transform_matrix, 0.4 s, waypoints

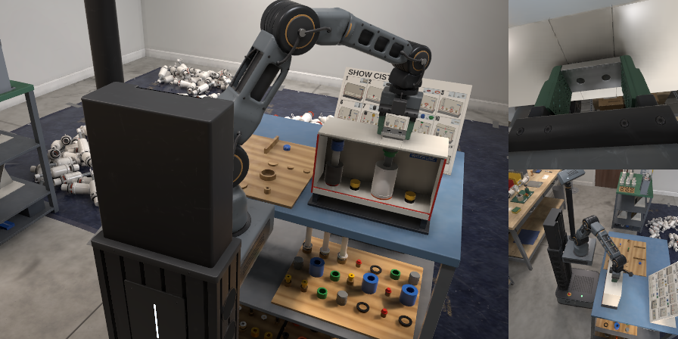R 384 -351 249, -3 1 -100, -3 -100 -1, 59. Base. Camera -730 -365 701, 83 29 -48, 35 -94 3
matrix: 0.999 -0.033 -0.033 0.384 -0.033 -0.999 0.010 -0.351 -0.033 -0.009 -0.999 0.249; gripper: 0.059
base: 0.000 0.000 0.000

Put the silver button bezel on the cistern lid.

matrix: 0.999 -0.032 -0.012 0.384 -0.032 -0.999 0.004 -0.350 -0.012 -0.003 -1.000 0.244; gripper: 0.048
